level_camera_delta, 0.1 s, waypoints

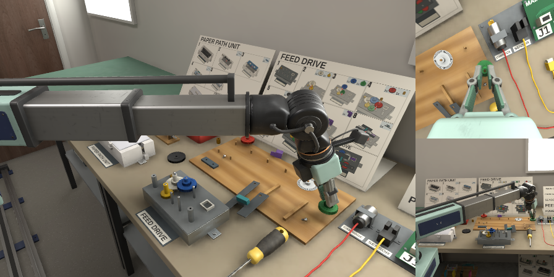R 247 441 495, 37 93 10, 25 0 -97, 11. Base. Camera 512, -2 50 87, 100 4 0

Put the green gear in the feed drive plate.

R448446504500500500496 B500500500
